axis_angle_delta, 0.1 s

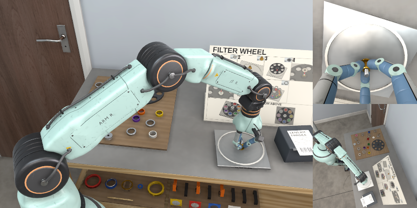R 279 -569 31, 0 1 -100, 29 96 1, 8, tips 0 -9 146, 12 7 146, -11 7 146. Base. Camera -483 -313 829, 78 5 -63, 5 -100 -2

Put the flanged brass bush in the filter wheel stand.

position: 0.0 0.0 0.0; gripper: 0.0; thumb: 0.0 0.5 -0.2; index: -0.8 -0.4 -0.4; middle: 0.7 -0.4 -0.3
base: 0.0 0.0 0.0
